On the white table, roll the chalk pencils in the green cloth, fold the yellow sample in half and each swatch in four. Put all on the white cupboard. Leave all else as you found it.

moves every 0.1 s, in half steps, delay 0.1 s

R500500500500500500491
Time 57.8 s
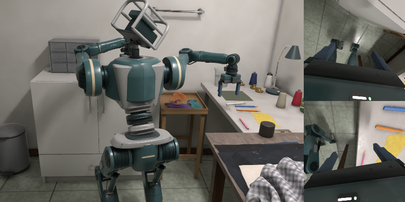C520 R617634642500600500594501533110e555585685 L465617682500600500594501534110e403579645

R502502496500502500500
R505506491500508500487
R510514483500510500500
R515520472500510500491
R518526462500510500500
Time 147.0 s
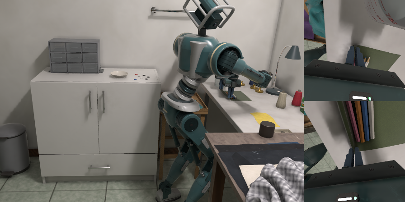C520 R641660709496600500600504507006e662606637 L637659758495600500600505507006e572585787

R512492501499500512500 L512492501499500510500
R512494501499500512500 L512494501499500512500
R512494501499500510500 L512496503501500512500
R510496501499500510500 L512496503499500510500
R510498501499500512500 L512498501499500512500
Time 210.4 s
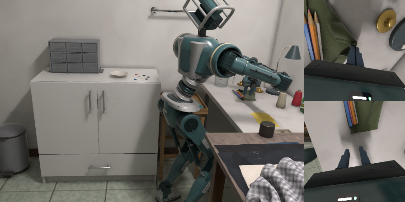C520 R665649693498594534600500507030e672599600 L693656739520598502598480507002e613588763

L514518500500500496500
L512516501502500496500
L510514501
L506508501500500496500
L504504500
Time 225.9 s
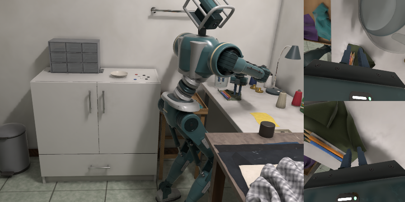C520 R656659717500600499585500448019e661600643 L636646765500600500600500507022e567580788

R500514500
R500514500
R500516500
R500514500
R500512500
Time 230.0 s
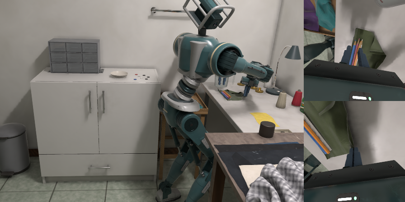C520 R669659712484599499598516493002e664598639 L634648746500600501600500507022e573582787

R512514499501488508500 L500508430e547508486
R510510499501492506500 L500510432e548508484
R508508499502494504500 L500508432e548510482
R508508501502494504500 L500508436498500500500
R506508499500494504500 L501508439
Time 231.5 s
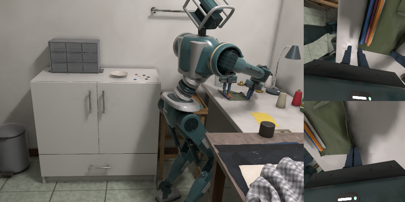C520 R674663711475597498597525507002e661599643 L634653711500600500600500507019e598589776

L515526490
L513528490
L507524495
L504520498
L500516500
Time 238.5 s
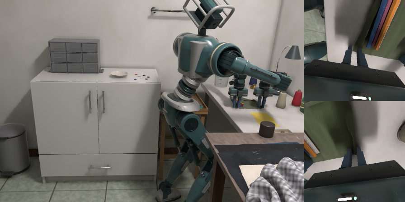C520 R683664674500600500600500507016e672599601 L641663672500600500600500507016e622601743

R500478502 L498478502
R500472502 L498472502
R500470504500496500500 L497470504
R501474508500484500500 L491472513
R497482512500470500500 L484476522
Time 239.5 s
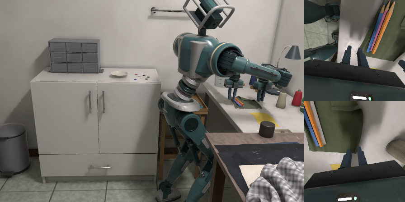C520 R682654680500600500592500540019e673594606 L634652682500600501600500507019e618595755

R492494533500462500500 L478494549
R492496531500462500500 L483498544
R491498527500462500500e500490530 L489500542
R489498525500462500500e499490528 L491502541
R489500525500462500503e497496527 L493502543
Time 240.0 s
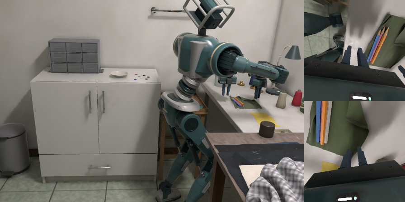C520 R680653689500600500571500570019e673592615 L628650695500600500600500507019e608592767

R487502528500464500500e497496523 L493502543
R485504528500464500500 L493502541
R483504526500462500500 L493504539
R481504526502462500500 L495504539
R481504526502464500500 L494502535
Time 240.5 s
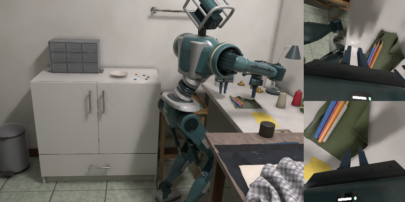C520 R676653696500600500541500591022e672591622 L626651707500600500600500507019e597590776

R481504524500464500500 L496502531
R483504522500462500500 L497502527
R482504520500462500500 L497502523
R486504518500462500500 L498502516
R488504516500464500503 L499502510
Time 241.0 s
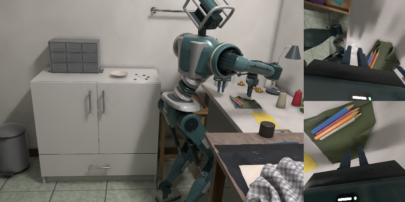C520 R671655703500600500506500600022e671592628 L625651715500600500600500507019e589589780

R491502511500464500500
R495500507500464500500
R498500502500478500500
hold
hold
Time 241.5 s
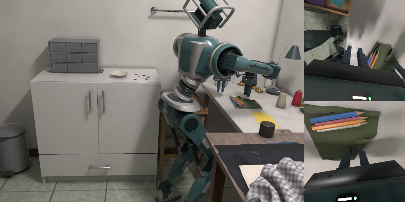C520 R669655705500600500476500597025e670592631 L625652717500600500600500507019e588589781

hold
hold
R496510500502506500500
R492522499502512500500
R492528497500514500500
R492530497498512500500
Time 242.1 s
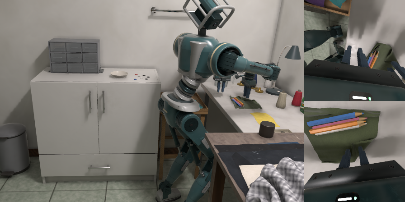C520 R668658705500600501481499598025e669593631 L625652716500600500600500507019e588589781

R494524499500508500500e497508504
R498516500e498502504
R500512500
R500512500
R500508500
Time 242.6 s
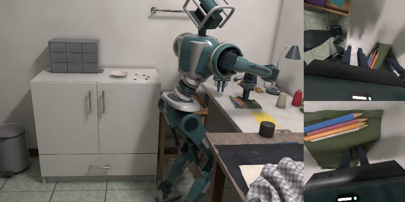C520 R667664705500600501486499599025e668595631 L625652716500600500600500507019e588588781

R500504500
hold
hold
hold
R500500500500500500493
hold
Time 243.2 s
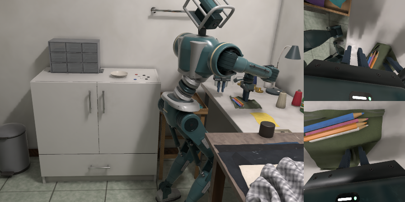C520 R667664705500600501486499599025e668596631 L625652716500600500600500507019e588589781

hold
hold
R500500500500500500494
hold
hold
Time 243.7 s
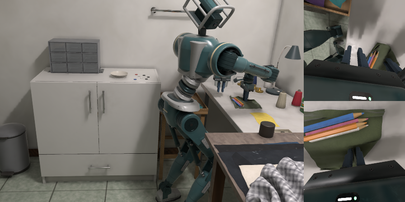C520 R667664705500600501486499599012e668596631 L625652716500600500600500507019e588589781

hold
R500500500500500500495
hold
R500500500500500500497
hold
hold
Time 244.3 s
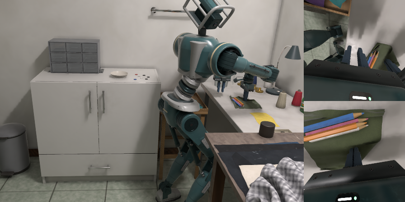C520 R667664705500600501486499599002e668596631 L625652716500600500600500507019e588589781

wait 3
R502494504500514500500
R507488507500530500500
R507482511500536500500
R508482515500538500500
R510486515502538502500
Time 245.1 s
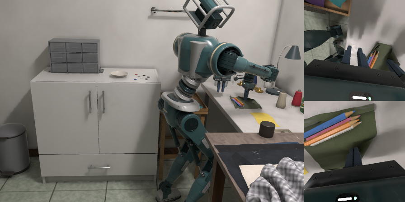C520 R668662706500600501504499600002e668596632 L625652716500600500600500507019e588589781

R508490515504536503500
R508492513505536505500
R508492513505536505500
R510494513506536503500
R510496513506536503500
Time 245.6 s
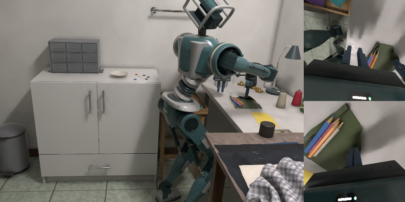C520 R671659710497600504539497592002e667596634 L625652716500600500600500507019e588589781

R512496513507536505500e502496500
R510498513505536505500e500498502
R510500513505536505500
R510500513505534507500
R512502513505532507500
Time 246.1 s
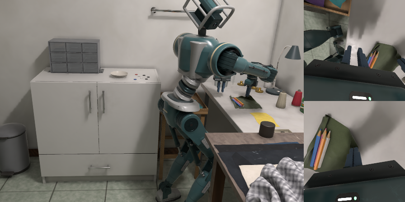C520 R673658714496599511568495573002e667597634 L625652716500600500600500507019e588589781

R510504515505532507500
R510506515505534507500 L504500502
R510506515505534507500 L513502505
R510506513503534508500 L523504507
R509506511503532508500 L531506508
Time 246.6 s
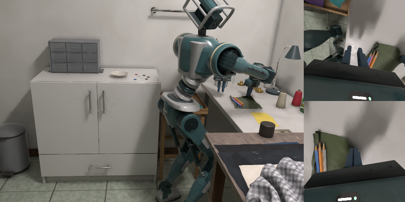C520 R676659718493598517588498548002e666599635 L626652717500600500600500507019e589589781

R511508511503528508500 L535506510
R511510511501526508500 L537506510
R511510511501524508500 L537506510
R511510509501522508500 L533506510
R509510505501522508500 L525504507
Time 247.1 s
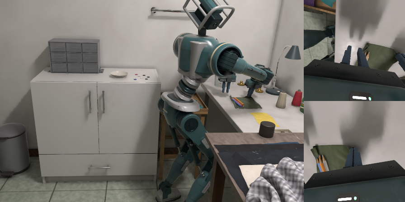C520 R679662721490597521597505523002e664601638 L635653719500600500600500507019e592589779

R505506505501522508500 L517502504
R502502504501514506500
L502500502
hold
hold
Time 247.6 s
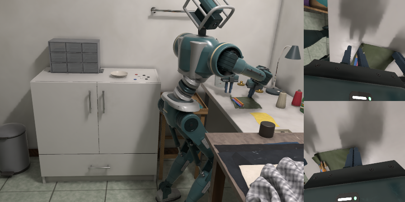C520 R681663722488596523599510508002e663602639 L639654721500600500600500507019e593589778

L510504499501500492500e500492502
L520506498502500484500e498496502
L524508497502500482500
R500502500 L522512499500500484500
L514514498501500490500
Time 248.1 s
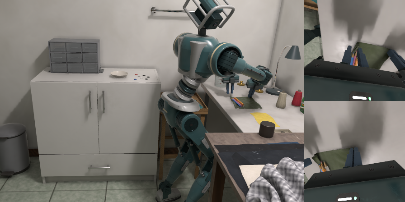C520 R681663722488596523599510509002e663602639 L644655720511599501599489507019e593589778

L506516499
L504518500
L502518500
L502514500
L502510500
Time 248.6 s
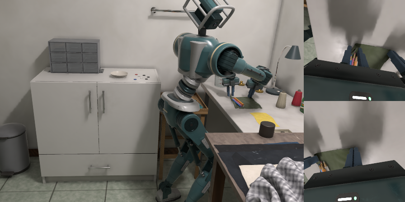C520 R681663722488596523599510509002e663602639 L645660720514599502599486507019e593591778

hold
hold
hold
L498500500500500500495
hold
L500500500
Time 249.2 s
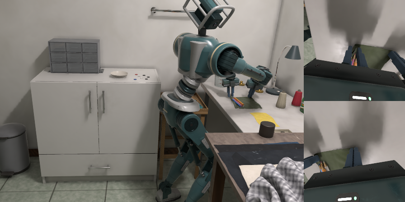C520 R681663722488596523599510509002e663602639 L645661720514599502599486507014e593592778

hold
L500500500500500500494
hold
L500500500500500500497
hold
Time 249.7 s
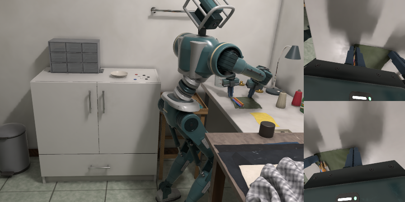C520 R681663722488596523599510509002e663602639 L645661720514599502599486507003e593592778

hold
hold
L500500500500500500497
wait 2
L496496500498500502500
L494494501498500504500
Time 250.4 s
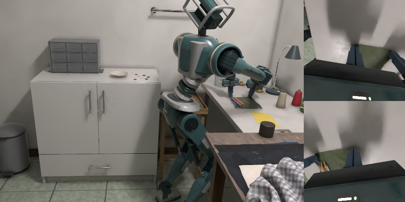C520 R681663722488596523599510509002e663602639 L645661720514599502599486507002e593592778

R502500500 L492494501500500504500
L490494501500500504500
R502498502 L488496499499500506500
R504498502 L488498499499500506500
R506500501 L488500501501500508500
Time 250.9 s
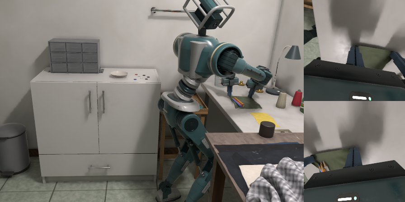C520 R681663722488596523599510509002e663602639 L643659720510600501599490507002e593591778

L486502502501500508500
R508500499 L486502500499500508500
L486502498499500510500
L486502498499500510500
L488502499499500510500
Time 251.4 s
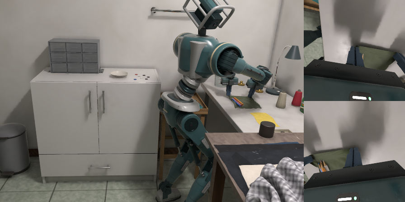C520 R681663722487596523599511509002e662602640 L641659720505600501600495507002e593591778

R510500499500502496500 L490502499
hold
hold
hold
R510502497 L494504499
R508504497 L496506498
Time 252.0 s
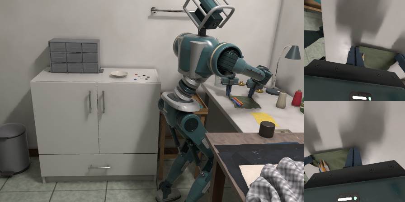C520 R681663722487596523599511509002e662602640 L641659720502600501600498507002e594591778

R506504497 L498506498
R504504498500502498514 L498504498
R504502498 L498502498
hold
R500500500500500498500
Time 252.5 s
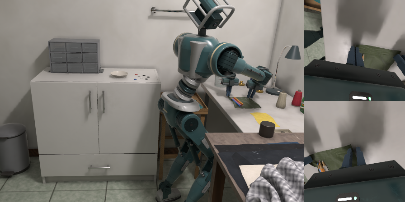C520 R681664722488596523599511508016e662602639 L641660720500600500600500507002e594591777

R500500500
R500490500
R502480498498500500500
R503472496
R501470492496500500500e511480495
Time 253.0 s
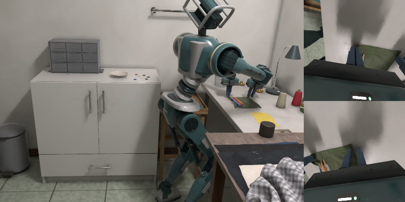C520 R681661722488597522599510508016e663601639 L641660720500600500600500507002e594591777

R500474484494500497500e513482488
R501478474491500495503e514484482
R499482458489500495500
R497482444489500495500 L500502500
R496484436491500495500
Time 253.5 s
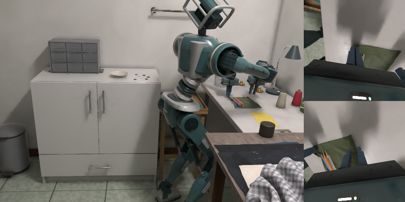C520 R681654714492598515599507507019e667597635 L641660720500600500600500507002e594591777

R496486434491500495500
R492492434489500495500
R488494437489500495500
R485498441492500497500
R479500444494500499500
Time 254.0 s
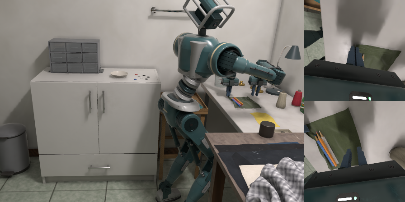C520 R679651696497600507600503507019e672596620 L641660720500600500600500507002e594591777

R471502443494500499500
R465500442494498497500e506496451
R459500444e504496453
R456500449496500498500
R453502459494500499500
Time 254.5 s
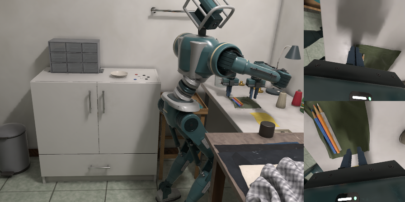C520 R669651681499600503600500507019e673596606 L641660720500600500600500507002e594591777

R454502469494500499500
R451502478
R448504484
R444508491500500500500
R444512491
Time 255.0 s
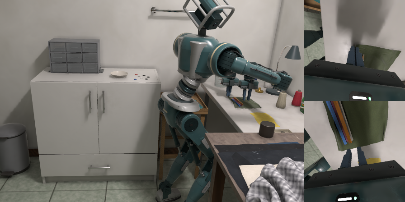C520 R656652674500600500600500507019e672598601 L641660720500600500600500507002e594591777

R447512492
R453512492
R465510494
R475506497
hold
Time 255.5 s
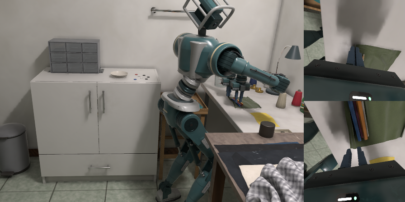C520 R643655672501600500600499507019e671602603 L641660720500600500600500507002e594591777

hold
R500500500
hold
R500502500
R498512500
R496524500
R496532500
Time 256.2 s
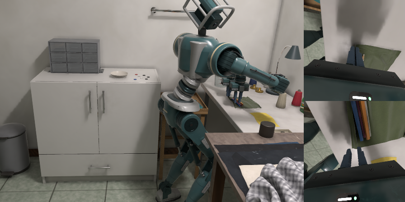C520 R642656672500600500600500507019e671603603 L641660720500600500600500507002e594591777

R498532500
R498526500
R500518500
R502512500
R500510500
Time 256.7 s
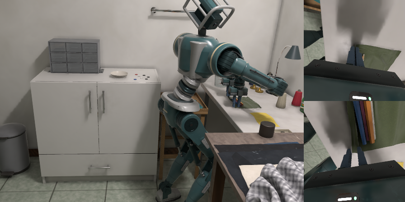C520 R641664672500600500600500507019e669606603 L641660720500600500600500507002e594591777

R500508500
R500506498
hold
hold
R500506498500500500495
hold
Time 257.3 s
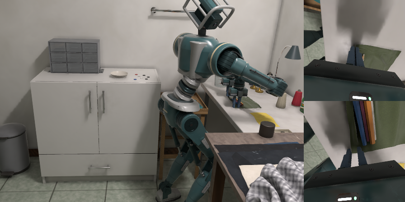C520 R642665672501600500600499507019e669607603 L641660720500600500600500507002e594591777

hold
hold
R500506500498500500494
hold
R498506498500500500497
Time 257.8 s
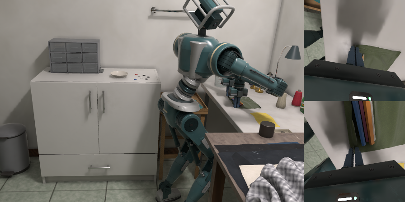C520 R642665672501600499600499507007e669607603 L641660720500600500600500507002e594591777

hold
R500506498
hold
R500506498500500502497
hold
hold
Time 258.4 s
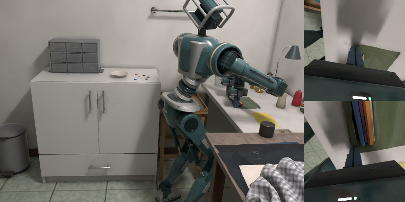C520 R642665672501600500600499508002e669607603 L641660720500600500600500507002e594591777

R502500498
R506492497e504488502 L500498502
R510480501 L502496502
R514472500 L502494502
R514472500 L502494500
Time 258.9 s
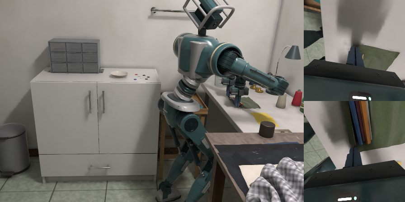C520 R643662672500600500600500507002e670605602 L641659721500600500600500507002e594591777

R514476500 L504494502
R512482501 L506494501
R510488501 L506494501
R510492501 L508494501
R510494501 L510492501
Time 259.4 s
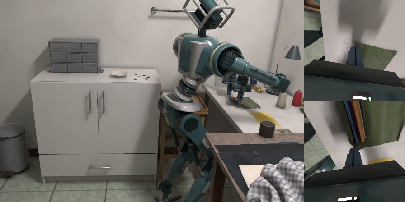C520 R647657672500600500600500508002e671602602 L642658721500600500600500507002e595590777

R510496501 L510492501
R508496499 L510494501
R508494501 L510496501
R510494501 L510494501
R512494501 L512494501
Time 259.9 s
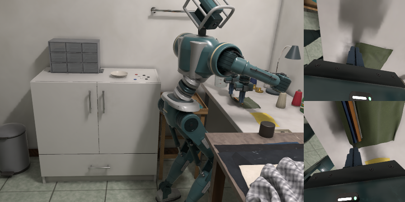C520 R649655672500600500600500507002e671600601 L645656721500600500600500507002e596590776

R512496501 L512496501
R510496501 L510496501
R508496501 L510496501
R508496501 L508498501
L504498502
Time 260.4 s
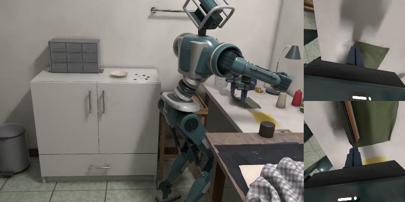C520 R652654673500600500600500507002e672599600 L648655721500600500600500507002e598589776

hold
R500500500
hold
hold
hold
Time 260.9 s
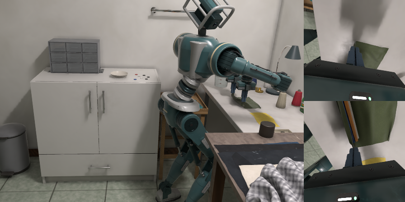C520 R653654673500600500600500507002e672599600 L648654721500600500600500507002e598589775

hold
R502498500 L504498500
R506496499 L506496501
R510494497 L508494503
R512492497 L512492503
R514490498 L514490502
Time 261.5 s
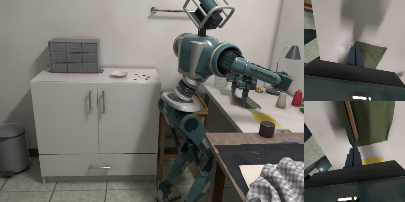C520 R654653672500600500600500508002e672599600 L650654722500600500600500507002e599589775

R514490500 L512490503
R512492501 L512492503
R512494501 L512494501
R512496501 L512496501
R512496501 L512496501
